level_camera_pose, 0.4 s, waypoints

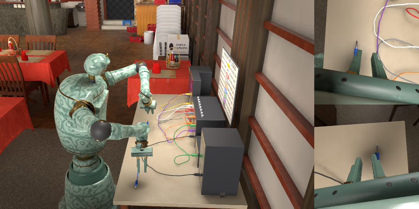R -79 929 1144, 2 86 -51, -99 -5 -12, 23. L -49 901 1762, 14 86 48, 98 -5 -20, 24. Base. Camera 1013, 0 43 90, 100 0 0
R480732536502586449401495488023 L488725690514586548598495480024 B500500500

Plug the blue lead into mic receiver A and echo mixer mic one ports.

R474738536497586450400498504023 L482737695502587550600500495024
